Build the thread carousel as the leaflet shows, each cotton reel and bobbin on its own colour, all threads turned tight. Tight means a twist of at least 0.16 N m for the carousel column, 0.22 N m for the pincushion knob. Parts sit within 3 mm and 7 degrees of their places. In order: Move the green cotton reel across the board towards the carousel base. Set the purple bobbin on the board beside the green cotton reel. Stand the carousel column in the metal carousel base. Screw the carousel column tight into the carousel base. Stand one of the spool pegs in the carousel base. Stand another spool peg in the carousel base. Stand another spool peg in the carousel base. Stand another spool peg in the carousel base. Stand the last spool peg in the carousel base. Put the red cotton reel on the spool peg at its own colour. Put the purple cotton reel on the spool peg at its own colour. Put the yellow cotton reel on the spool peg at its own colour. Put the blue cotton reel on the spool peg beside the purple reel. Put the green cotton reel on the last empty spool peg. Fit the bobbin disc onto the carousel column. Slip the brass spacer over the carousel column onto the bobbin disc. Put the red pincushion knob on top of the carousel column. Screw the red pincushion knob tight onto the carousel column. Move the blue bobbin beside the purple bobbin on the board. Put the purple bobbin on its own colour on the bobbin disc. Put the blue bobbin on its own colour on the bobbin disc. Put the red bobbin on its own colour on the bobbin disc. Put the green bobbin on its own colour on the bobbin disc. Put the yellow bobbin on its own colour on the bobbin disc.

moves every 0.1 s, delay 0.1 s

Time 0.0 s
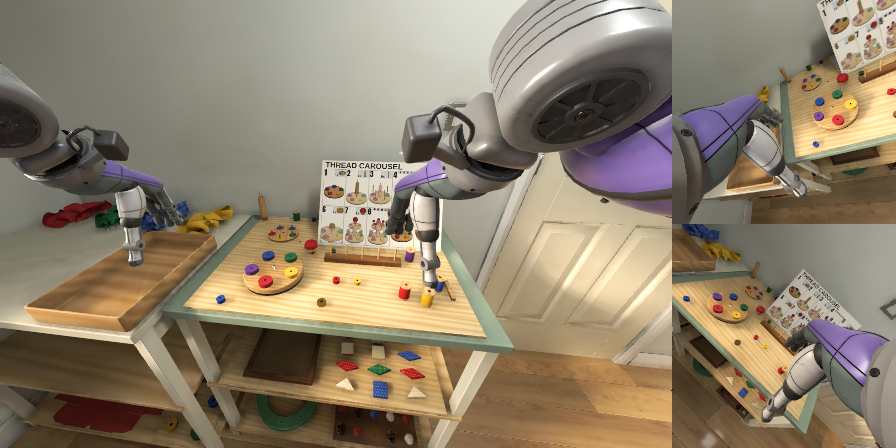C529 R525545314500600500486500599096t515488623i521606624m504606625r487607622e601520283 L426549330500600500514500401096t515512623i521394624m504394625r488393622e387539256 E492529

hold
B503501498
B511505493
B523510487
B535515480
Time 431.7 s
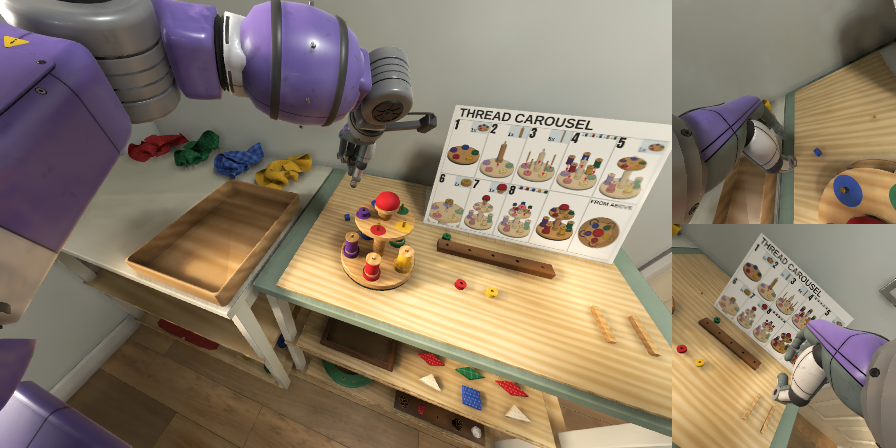C543 R616551299500600500518500598012t517528606i518566608m506543574r490540566e620536209 L510570363485599498510500401018t515476625i515430626m506457574r490459566e449508314 E520543

L497548508502496493500e496525505
L498540503501496493500e497519503
L500527500501496493500
L500519499501497495500
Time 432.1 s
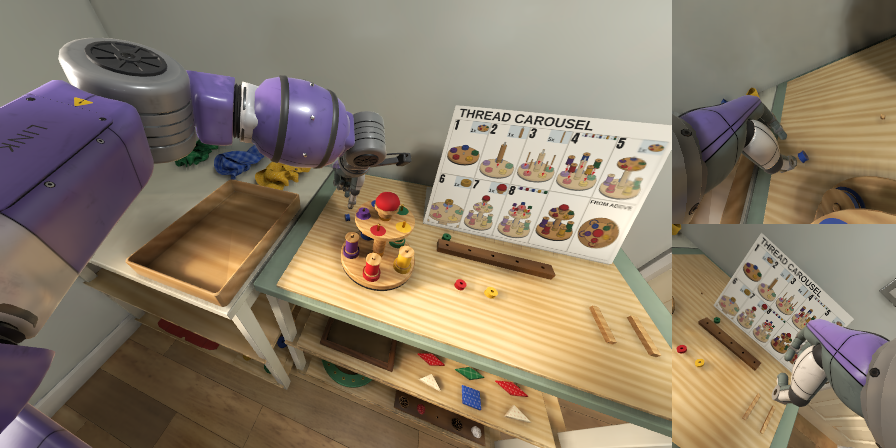C543 R616552299500600500518500598012t517528606i518566608m506543574r490540566e620536209 L509591368497600499517500402018t515476625i515430626m506457574r490459566e447521317 E520543

L500508500501498497500
L499504500
hold
hold
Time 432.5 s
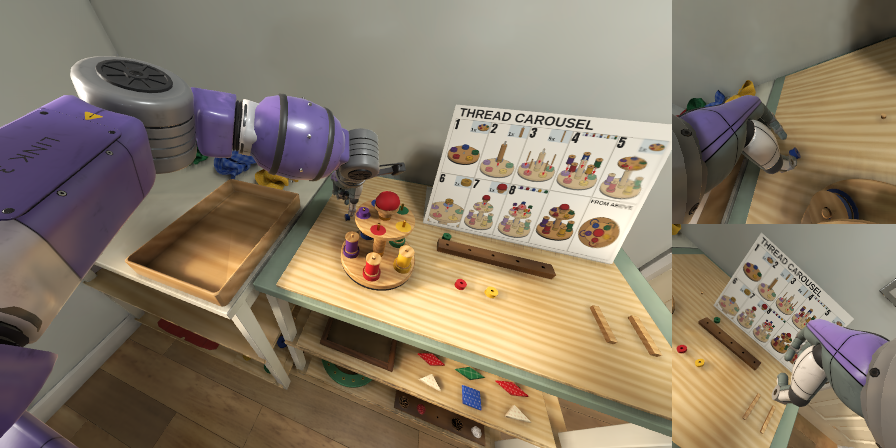C543 R616551299500600500518500598012t517528606i518566608m506543574r490540566e620536209 L509595368500600500520500402018t515476625i515430626m506457574r490459566e447522317 E520543

hold
L500503500
L500507500
L500512500
L500515500
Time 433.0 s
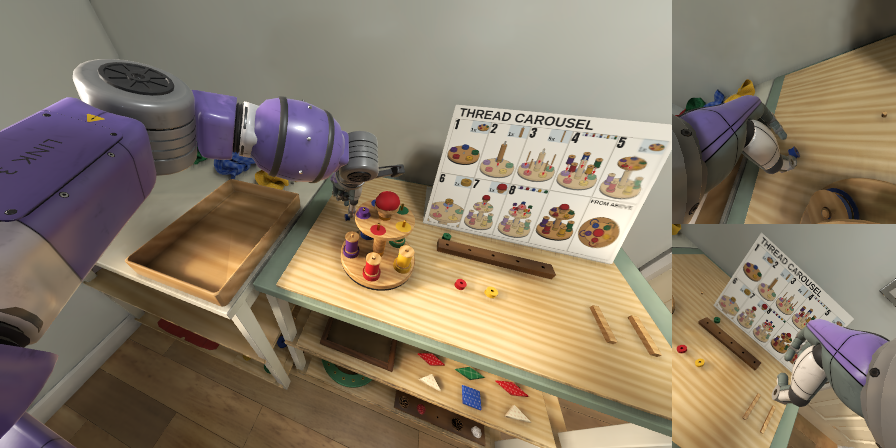C543 R616551299500600500518500598012t517528606i518566608m506543574r490540566e620536209 L509597368500600500520500402018t515476625i515430626m506457574r490459566e447524317 E520543

L500515500
L500512500
L500508500
L500504500
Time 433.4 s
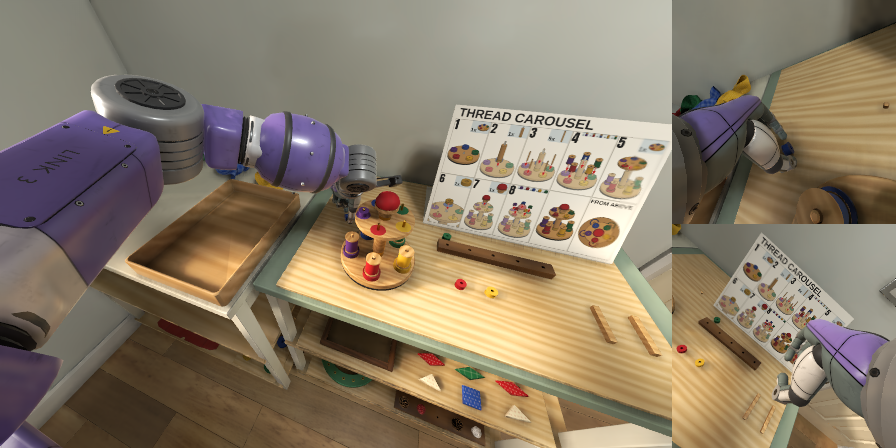C543 R616551299500600500518500598012t517528606i518566608m506543574r490540566e620536209 L509602368500600500520500402018t515476625i515430626m506457574r490459566e448527317 E520543

hold
hold
hold
Lt500495500i500506500
hold
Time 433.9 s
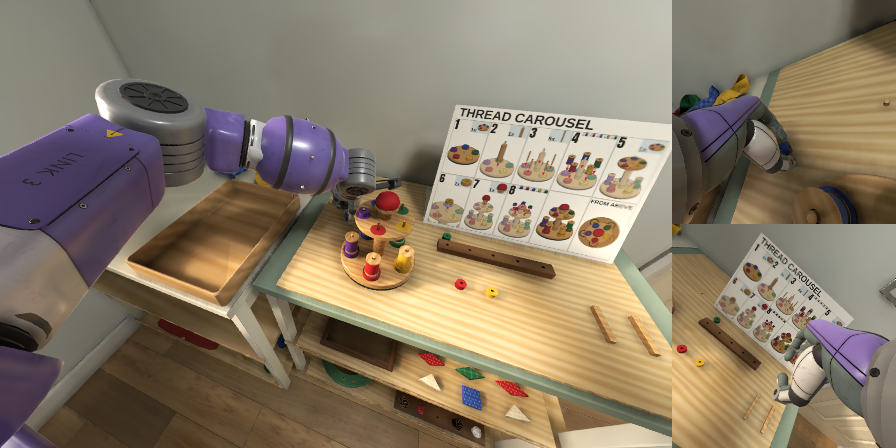C543 R616551299500600500518500598012t517528606i518566608m506543574r490540566e620536209 L509603368500600500520500402018t515476625i515430626m506457574r490459566e448527317 E520543

Lt500495500i500507500
Lt500495500i500506500
Lt500495500i500507500
Lt500499499i500503499
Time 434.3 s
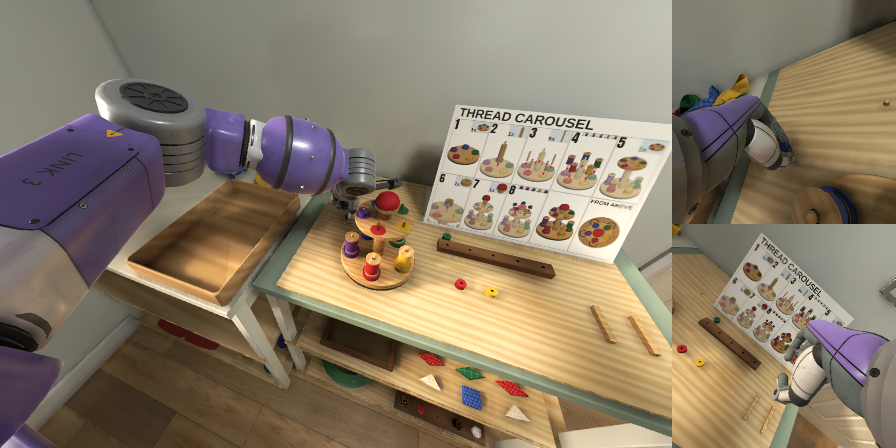C543 R616551299500600500518500598012t517528606i518566608m506543574r490540566e620536209 L509603368500600500520500402008t515470625i515437626m506457574r490459566e448527317 E520543

Lt500495498i501507497m500500499r500500499
Lt501492498i502508497m500500497r500500497
L500499500i501506498
L500496500t501491498m500500497r500500497
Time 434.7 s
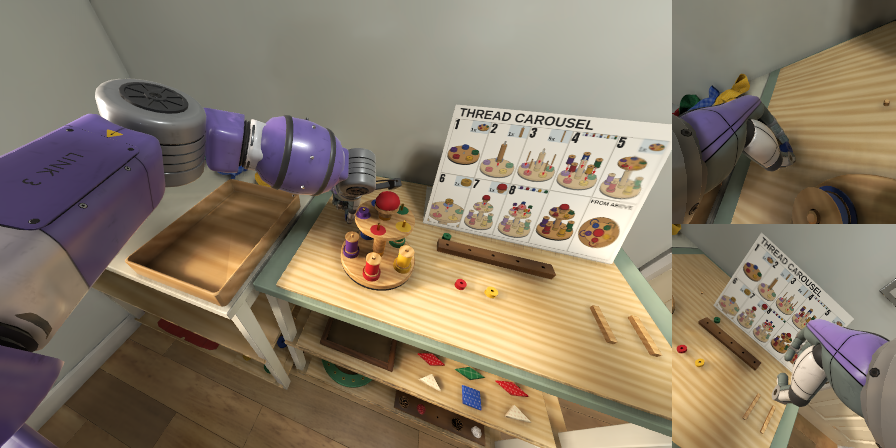C543 R616551299500600500518500598012t517528606i518566608m506543574r490540566e620536209 L509603368500600500520500402007t515470625i516440625m507457572r490459563e448527317 E520543

L500490500t501492498m500500497r500500497e499490499
L500483500m500500497
L500474500500502500500i501507498m500500497r500500497
L499466500500504500500
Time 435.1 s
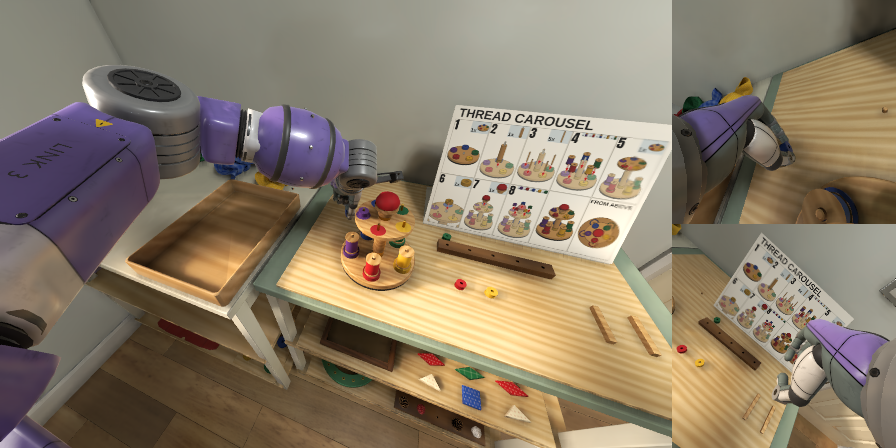C543 R616552299500600500518500598012t517528606i518566608m506543574r490540566e620536209 L509596368500600500519500402007t515470624i516439625m507456568r490459560e446523317 E520543

L500459500500508499500m500500497r500499498
L500455499500512498500e481478494
L500455498500517495500e473481492
L500456497500521490500m500499498r499499499e465486490
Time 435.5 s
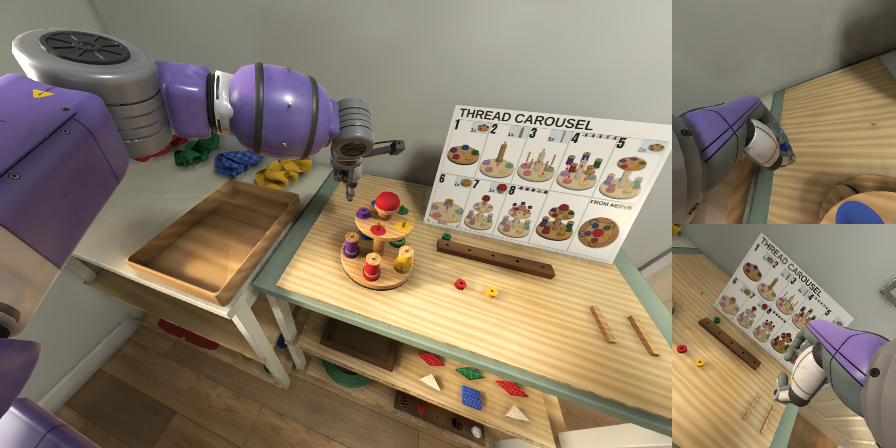C543 R616552299500600500518500598012t517528606i518566608m506543574r490540566e620536209 L509578368504600500502500400007t515470624i516439625m507456566r490458558e438514314 E520543

L501460495498523486500e462494489
L501464494496524482500e462503489
L502471492494525479500e466510490
L503477491492524476500
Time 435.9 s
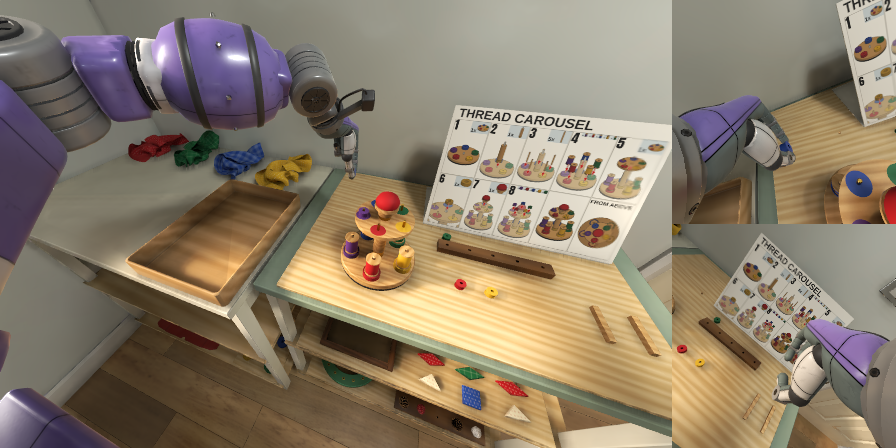C543 R616552299500600500518500598012t517528606i518566608m506543574r490540566e620536209 L510563364526596490468499405008t515470624i516439625m507455564r489458557e423514310 E520543

L505483489489524475500
L507489488486524475500
L509494488484522476500
L509499487482520476500
